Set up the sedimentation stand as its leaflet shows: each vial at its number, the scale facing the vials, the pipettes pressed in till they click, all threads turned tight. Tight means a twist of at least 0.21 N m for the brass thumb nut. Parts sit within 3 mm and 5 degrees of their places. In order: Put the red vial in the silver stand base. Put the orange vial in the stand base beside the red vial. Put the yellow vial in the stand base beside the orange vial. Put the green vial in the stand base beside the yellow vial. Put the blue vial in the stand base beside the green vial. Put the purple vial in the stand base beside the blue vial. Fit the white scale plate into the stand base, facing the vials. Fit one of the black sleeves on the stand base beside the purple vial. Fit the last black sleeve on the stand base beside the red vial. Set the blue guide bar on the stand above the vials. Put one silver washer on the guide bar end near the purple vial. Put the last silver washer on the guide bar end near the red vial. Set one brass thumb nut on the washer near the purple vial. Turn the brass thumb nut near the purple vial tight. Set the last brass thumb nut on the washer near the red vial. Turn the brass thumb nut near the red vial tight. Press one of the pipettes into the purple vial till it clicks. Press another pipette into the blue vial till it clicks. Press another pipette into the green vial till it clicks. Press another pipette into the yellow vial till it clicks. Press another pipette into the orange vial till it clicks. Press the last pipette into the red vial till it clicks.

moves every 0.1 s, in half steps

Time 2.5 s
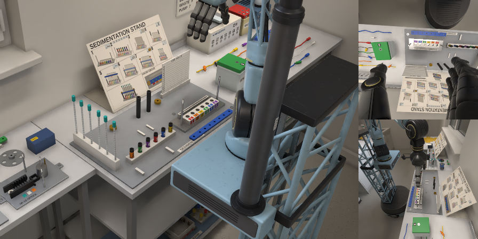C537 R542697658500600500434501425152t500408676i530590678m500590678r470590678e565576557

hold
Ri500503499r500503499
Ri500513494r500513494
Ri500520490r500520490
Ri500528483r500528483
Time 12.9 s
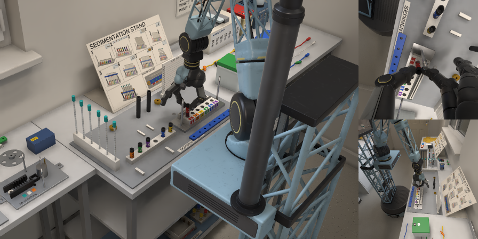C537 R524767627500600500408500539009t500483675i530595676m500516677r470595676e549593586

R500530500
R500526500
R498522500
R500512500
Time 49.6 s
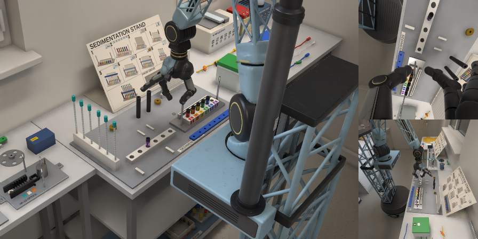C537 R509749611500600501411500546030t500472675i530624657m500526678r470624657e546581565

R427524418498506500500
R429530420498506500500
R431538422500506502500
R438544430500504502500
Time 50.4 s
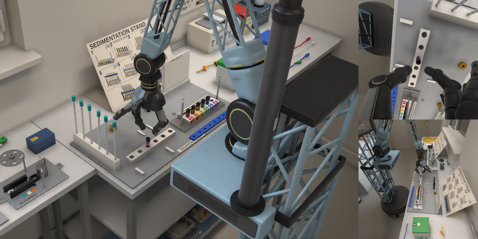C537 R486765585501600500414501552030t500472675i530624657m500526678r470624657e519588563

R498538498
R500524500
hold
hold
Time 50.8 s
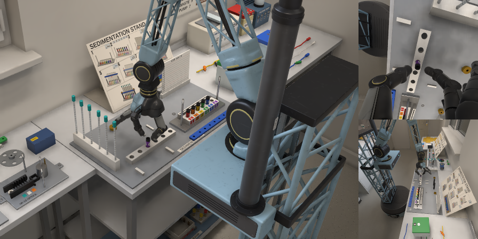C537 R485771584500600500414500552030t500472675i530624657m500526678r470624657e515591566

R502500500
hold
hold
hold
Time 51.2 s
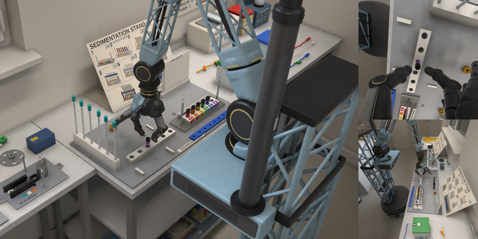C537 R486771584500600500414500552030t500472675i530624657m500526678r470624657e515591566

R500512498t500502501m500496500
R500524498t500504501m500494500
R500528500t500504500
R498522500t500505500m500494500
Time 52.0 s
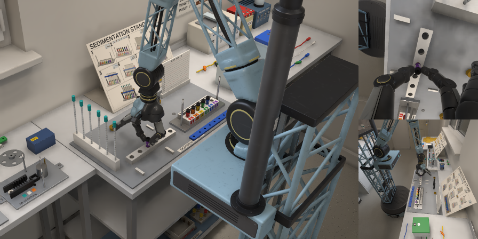C537 R485776584500600500414500552012t500480676i530624657m500516679r470624657e510595569

Rt500505498i500498502m500492496r500498502
Rt500509496i500494505m500485493r500494505
Rt500512495i500493506m500482492r500493506
Ri500492506r500492506
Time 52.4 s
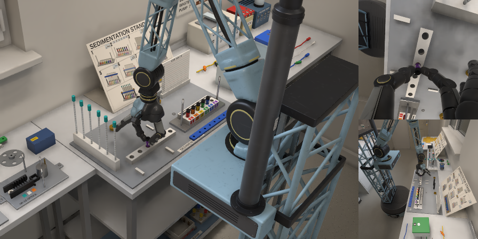C537 R485776584500600500414500552009t500481675i530619662m500514678r470619662e510595569

Ri500492506r500492506
R500492500i500492506r500492506
R500478500i500492505r500492505
R502464504i500492505r500492505
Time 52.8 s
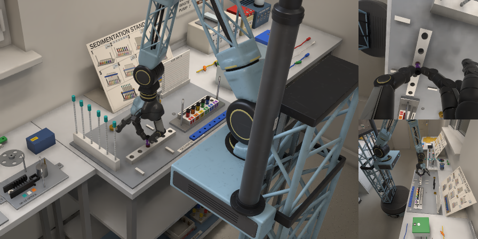C537 R485773584500600500414500551009t500482675i530609669m500514678r470609669e511594568

R505458510i500492505r500492505
R510458531i500492505r500492505e558476507
R520458561498498500500i500492504r500492504e571482522
R533460588498496500500e578486531
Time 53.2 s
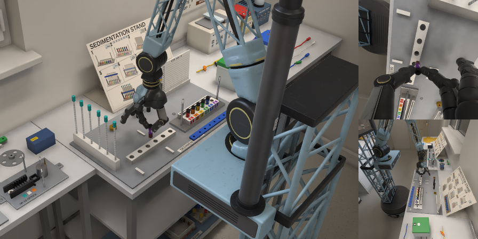C537 R488765593500600500414500551009t500482675i530599674m500514678r470599674e522589568

R542462600i500495502r500495502e576492534
R548466601500496500500
R554470603500496500500
R560474603500496500500
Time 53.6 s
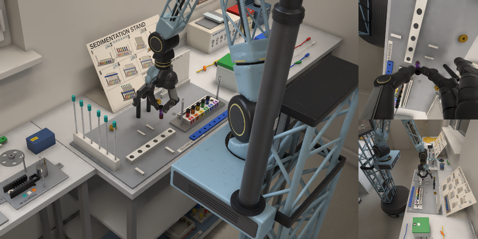C537 R498758613500600500412501548009t500482675i530596676m500514678r470596676e537588575

R566478598500496500500
R572480594502494500500
R577484590502494500500
R583486585
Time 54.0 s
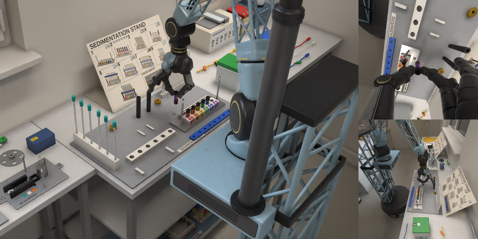C537 R513754633500600500411500545009t500482675i530596676m500514678r470596676e549589580

R589492581500496500500
R593496575500496500500
R598502568500494500500
R598508564
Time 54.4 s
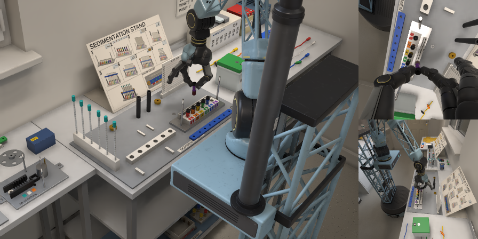C537 R532753648500600499409500542009t500482675i530596676m500514678r470596676e562591586

R600518558502496500500
R587528547502496500500
R572534534e544528529
R547538519
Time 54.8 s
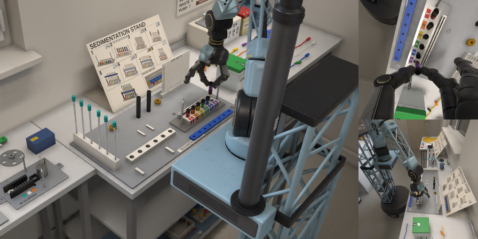C537 R549759657500600500408500540009t500482675i530596676m500514678r470596676e572596592

R523538509
R504530504
R498518500
hold
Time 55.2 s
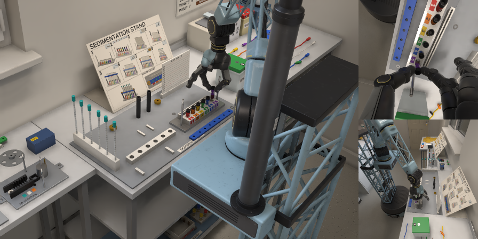C537 R550765658500600500408500540009t500482675i530596676m500514678r470596676e573600596

R500500498
R500500498500498500500
hold
hold
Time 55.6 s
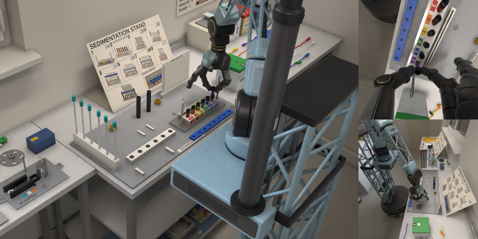C537 R550765657500600500408500539009t500482675i530596676m500514678r470596676e573600596

hold
R498510500
R498520500
R498530500
R498532500
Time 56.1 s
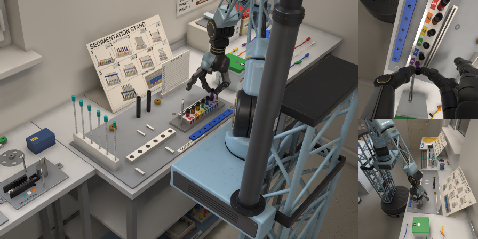C537 R550768657500600500408500539009t500482675i530596676m500514678r470596676e573602598

R500530500
R500522500
R500512498
R500504498
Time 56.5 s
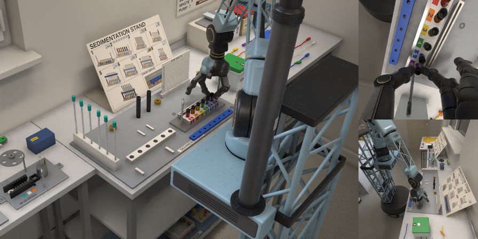C537 R550773657500600500408500539009t500482675i530596676m500514678r470596676e572605601

hold
hold
Rt500505498m500491497
R500500500500498500500t500499500m500499500
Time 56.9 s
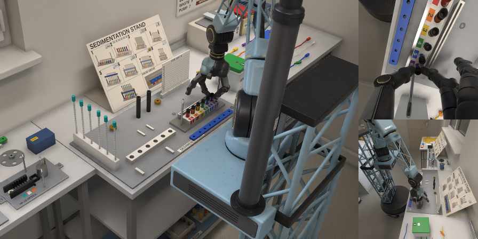C537 R550773657500600500408500539010t500481675i530596676m500515678r470596676e572605601

Rm500501500
R500498500500498500500
R500498500500498500500t500499500m500501500
R500496500
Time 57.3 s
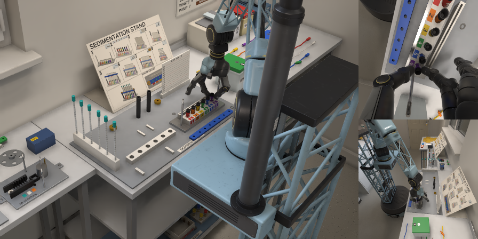C537 R550773657500600500407500538014t500480676i530596676m500517678r470596676e572605601

R500486500500498500500t500495500i500502499m500505500r500502499
R498468500t500493500i500514492m500508500r500514492
R494440504i500517491r500517491
R487418511500504500500t500497500i500516490r500516490
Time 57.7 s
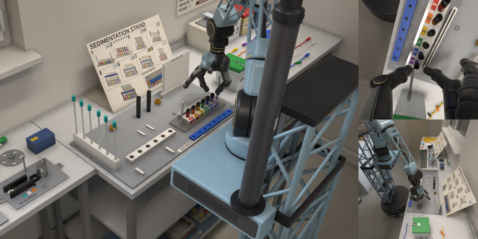C537 R549764658500600500407500537027t500474676i530610668m500524678r470610668e573602597

R475404521500508502500i500514490r500514490
R462404530500510502500i500512491r500512491
R447414545502514504500i500509493r500509493
R435428552502516504500
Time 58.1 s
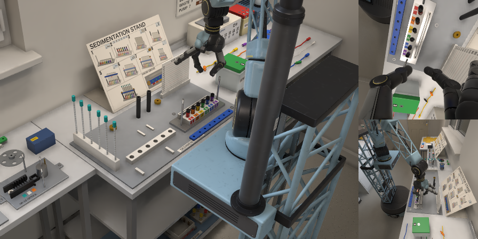C537 R541746665498600502411497545028t500473676i530623658m500525678r470623658e571594589

R425444560500518504500i500502498r500502498
R422456565500520504500
R418470567502522504500e468520528
R420480565504522506500
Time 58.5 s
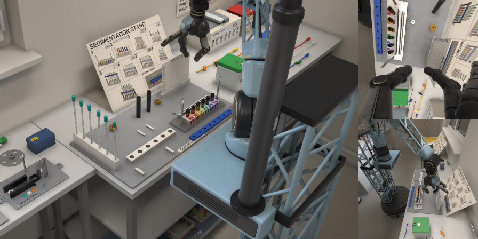C537 R524737678496600503418495557028t500473676i530625657m500525678r470625657e564596592

R427492558504518506500
R439500550504514504500
R456506537504510502500
R469510524502508502500
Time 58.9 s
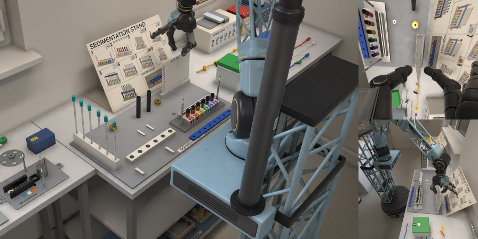C537 R513738687494600505424492565028t500473676i530625657m500525678r470625657e557601598

R485520511
R496528504
R502520500502500500500
R502510500
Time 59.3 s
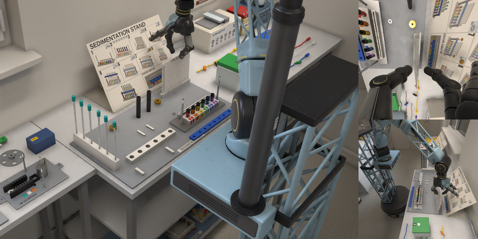C537 R512742688494600505425492566028t500473676i530625657m500525678r470625657e556604600

hold
hold
hold
hold
R498508500t500503500m500496500
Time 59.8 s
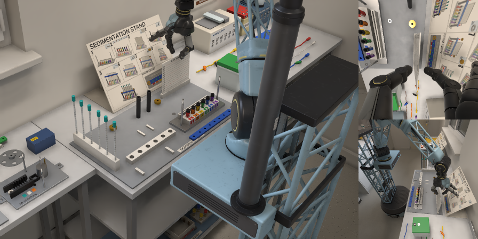C537 R512742688494600506425492566028t500473676i530625657m500525678r470625657e556604600

R498520502t500505500m500494500
R498530502
R498534502t500505500m500494500
R498526502t500505500m500494500
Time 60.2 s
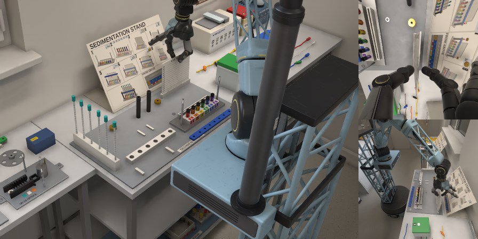C537 R512748689494600506425492566015t500479676i530625657m500518679r470625657e555607603

R500518500t500505500m500494499
R500508500t500505500m500494499
Rt500505500m500494500
Rt500505500
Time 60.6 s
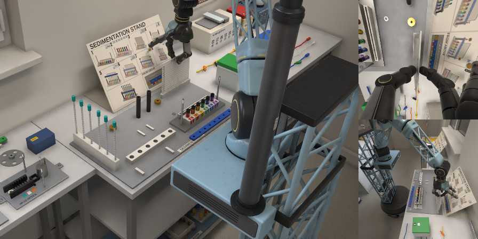C537 R511750689494600506425492566003t500484676i530625657m500511678r470625657e555608604

Rt500505500m500495500
Rt500505500
Rt500502499i500499501m500494498r500499501
Rt500507496i500494505m500486493r500494505
Rt500512494i500493506m500479489r500493506
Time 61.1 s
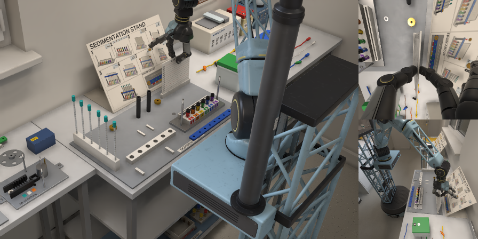C537 R511750689494600506425492566000t500487676i530622660m500508678r470622660e555608604

Rt500513494i500492506m500479489r500492506
Rt500513494i500492506m500479489r500492506
Ri500492506r500492506
R500492500t500513494i500492505r500492505
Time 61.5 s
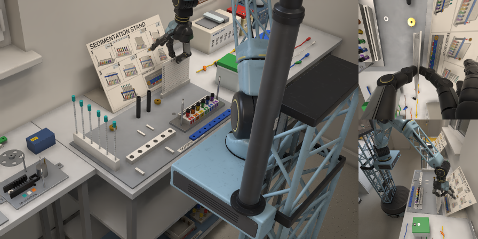C537 R511750689494600506425492566000t500487675i530612667m500508678r470612667e555608604

R500478500i500492505r500492505
R500466500i500492505r500492505
R500462498i500492505r500492505
R507464486i500492505r500492505
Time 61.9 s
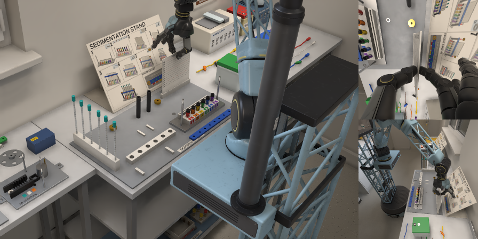C537 R512744688494600506425491566000t500487675i530602673m500508678r470602673e555606602

R518470465500500502500i500493504r500493504
R532472438498500504500
R545472417498500504500
R551470405498500504500
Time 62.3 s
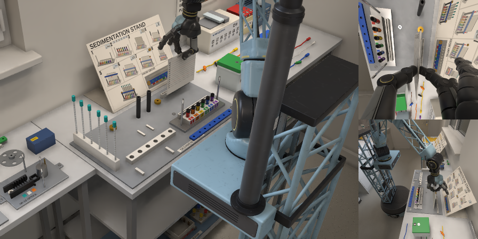C537 R519738675491599506425490566000t500487675i530597676m500508678r470597676e560597593

R552470399498500504500
R550474403498498504500
R549482411
R540492424496500502500
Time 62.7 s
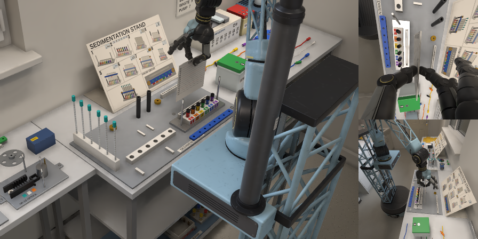C537 R529734656489599506425488565000t500487675i530597676m500508678r470597676e567586577

R531500440496500502500
R522510461
R511518479
R504520492498500500500
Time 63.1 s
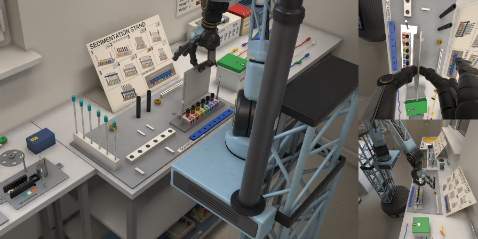C537 R532736649488599504425488565000t500487675i530597676m500508678r470597676e569583572

R500512500
R500504502
R500500500
hold
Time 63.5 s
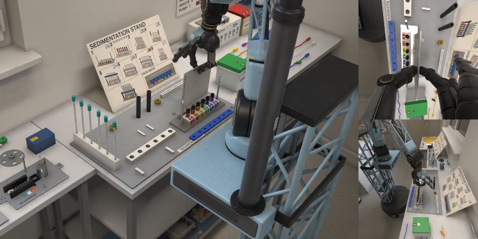C537 R532737649488599504425488565000t500487675i530597676m500508678r470597676e570584574

hold
hold
hold
R498504500
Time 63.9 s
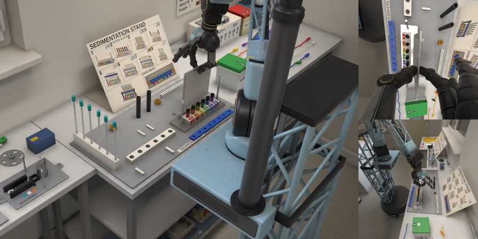C537 R532737649488599504425488565000t500487675i530597676m500508678r470597676e570584574

R498508498502500502500
R498510498
R500510498
R500510498e507506510
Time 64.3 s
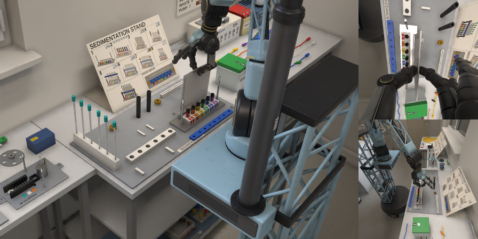C537 R532739649487599505425487565000t500487675i530597676m500508678r470597676e570584575

R500512500
R504508504
R506506506
R504506504
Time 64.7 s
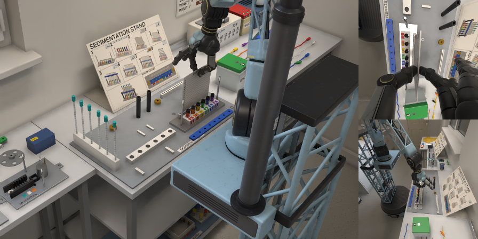C537 R533741650487599505425487565000t500487675i530597676m500508678r470597676e571585576

R500508498502500498500
R496510494504500496500
R494510494504500496500
R496510494504500498500
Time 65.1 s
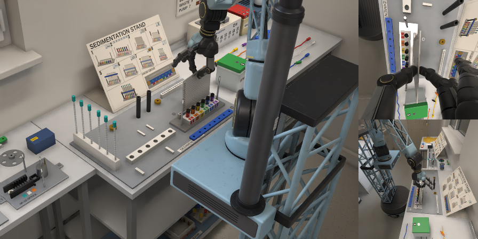C537 R532743649489599507425487565000t500487675i530597676m500508678r470597676e569585576

R498512496
R496512494502500498500
R500498500500500500500
hold
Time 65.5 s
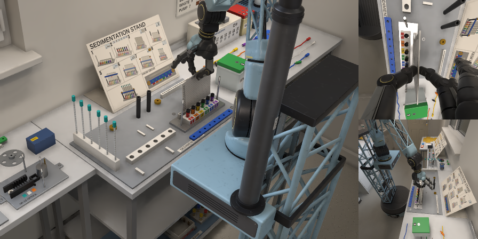C537 R532743648490599508425487565000t500487675i530597676m500508678r470597676e567585576

hold
hold
hold
hold
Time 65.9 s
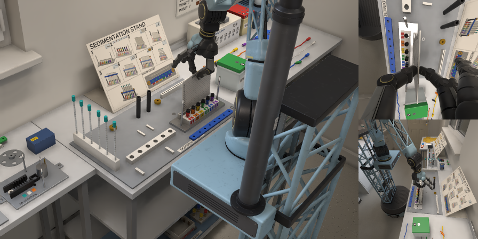C537 R532743648489599508425487565000t500487675i530597676m500508678r470597676e568585576

R500494500
R500488502498500502500
R502482502
R502478502496500504500
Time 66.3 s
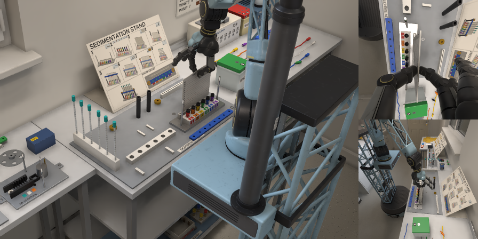C537 R532741649488599507425487565000t500487675i530597676m500508678r470597676e569584575

R500478502
R500480502496500502500
R500488500
R500494500
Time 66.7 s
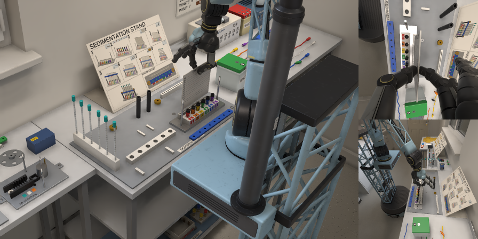C537 R532738649487599505425487565000t500487675i530597676m500508678r470597676e570584574

R502498500
hold
hold
hold
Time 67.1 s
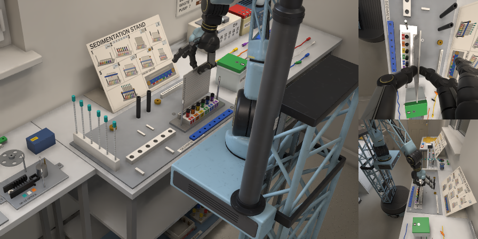C537 R532738649487599505425487565000t500487675i530597676m500508678r470597676e570584574

hold
R502502500500502502500
R502504500
R502508500500502500500
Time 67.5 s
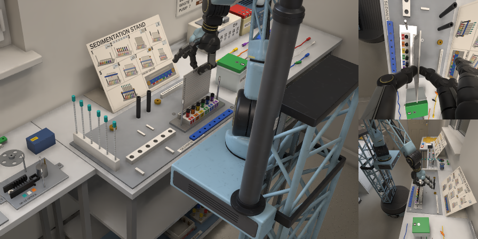C537 R533738649486599505426486566000t500487675i530597676m500508678r470597676e571584574

R500510500
R500512500
R502510502
R504506506
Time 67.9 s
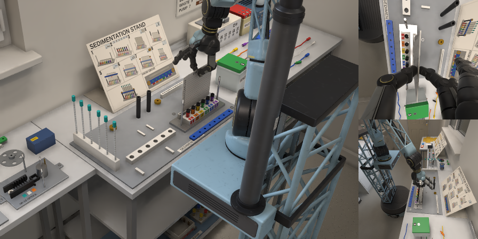C537 R533741649487599505426487566000t500487675i530597676m500508678r470597676e571585576

R504504506
R502506502502500498500
R498508496504500498500
R494510492504500498500
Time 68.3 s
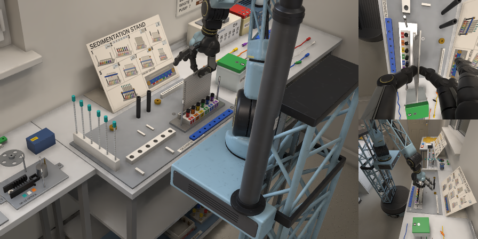C537 R533742649488599506426486566000t500487675i530597676m500508678r470597676e570585576

R494510492504500498500
R496510494504500496500
R496508494
R496510494502500498500
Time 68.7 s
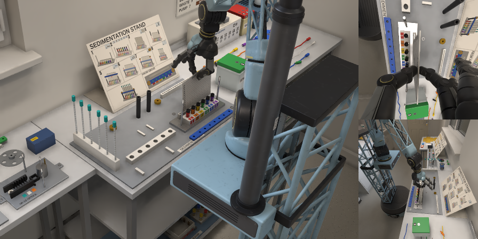C537 R532744648490599509426486566000t500487675i530597676m500508677r470597676e567585576

R500512494502500500500
R502512496
R500498502
hold
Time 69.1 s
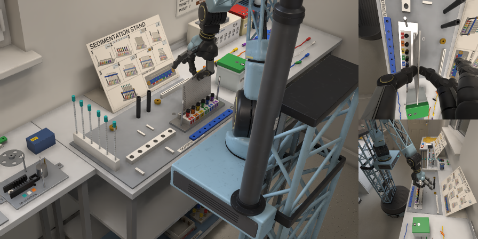C537 R532744648490599510426486566000t500488675i530597676m500508677r470597676e567585576

hold
hold
hold
R500500500
R500496500500500502500
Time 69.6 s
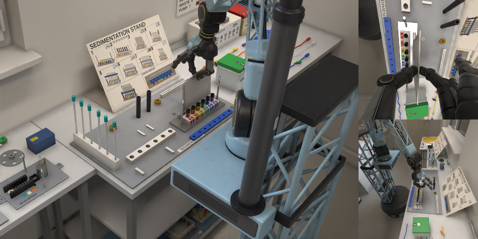C537 R532744648490599509426486566000t500488675i530597676m500508677r470597676e567585576

R500488500
R502482502498500502500
R502476502496500504500
R502476504494500504500
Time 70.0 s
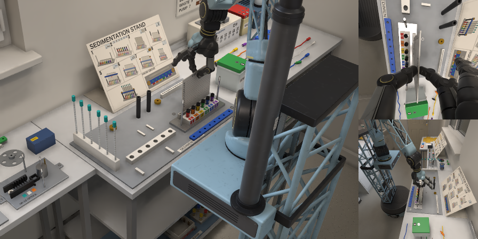C537 R532741648488599508426485566000t500488675i530597676m500508677r470597676e569584574

R504476504
R500480502496500502500
R500488502
hold
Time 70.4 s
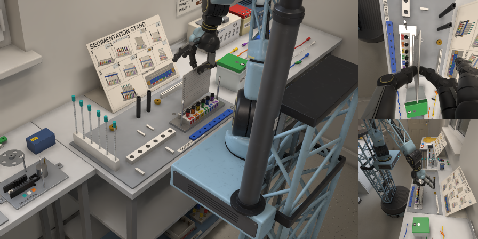C537 R532737649486599506426486566000t500488675i530597676m500508677r470597676e570583573

R502500500
hold
hold
hold
